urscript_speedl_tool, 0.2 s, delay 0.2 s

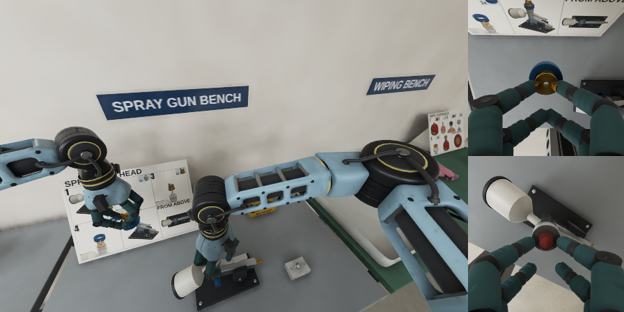R -40 447 204, 0 100 1, 63 -1 77, 24, tips 18 -20 131, 19 20 131, -19 19 131, -19 -20 131. L -289 374 266, 0 100 0, 95 0 32, 18, tips 19 17 130, 19 -17 130, -19 -4 125, -19 5 125. Base. Camera 634, 0 54 84, 100 0 0

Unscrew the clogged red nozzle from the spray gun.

speedl(in_tool([0.005, -0.037, 0.004, -0.02, 0.00, 2.15]), a=5) # right
rq_move(200) # right
set_thumb([0.000, 0.000, 0.000]) # right
set_index([0.000, 0.000, 0.000]) # right
set_middle([0.000, 0.000, 0.000]) # right
set_ring([0.000, 0.000, 0.000]) # right
speedl(in_tool([0.000, 0.000, 0.000, 0.00, 0.00, 0.00]), a=5) # left
rq_move(248) # left
set_thumb([0.000, 0.000, 0.000]) # left
set_index([0.000, 0.000, 0.000]) # left
set_middle([0.000, 0.000, 0.000]) # left
set_ring([0.000, 0.000, 0.000]) # left
set_base([0.000, 0.000, 0.00])
